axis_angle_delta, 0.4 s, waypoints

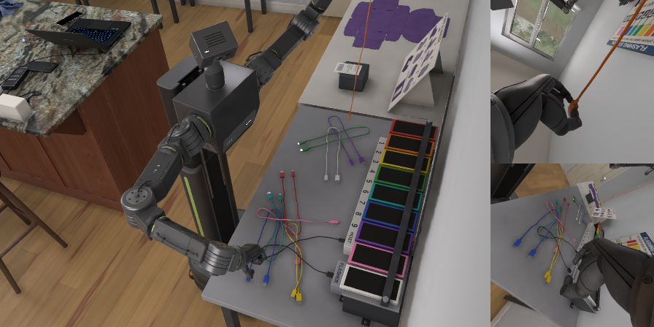R 479 -419 196, 34 7 -94, -21 98 0, 15, tips 14 20 90, 14 59 92, 5 36 63, -8 34 55, -18 33 50. L 394 473 665, 95 -7 30, 7 100 0, 5, tips 14 -26 90, 15 -51 91, 6 -38 53, -9 -37 47, -19 -35 43. Base. Camera 984 -962 1370, -47 52 -71, 81 57 -11

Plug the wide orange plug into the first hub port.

right position: 0.0 -0.1 0.0; rotation: 0.18 -0.82 0.55 0.4; gripper: 1.5; thumb: 0.0 0.0 0.0; index: 0.0 0.0 0.0; middle: 0.0 0.0 -0.1; ring: 0.0 0.0 0.0; little: 0.1 0.0 0.0
left position: 0.0 0.0 0.0; rotation: 0.20 0.92 -0.33 0.3; gripper: 0.1; thumb: 0.2 -1.2 -0.6; index: 0.3 1.1 -0.7; middle: 0.0 0.0 0.0; ring: 0.0 0.0 0.0; little: 0.1 -0.1 -0.1
base: 0.0 0.0 0.0
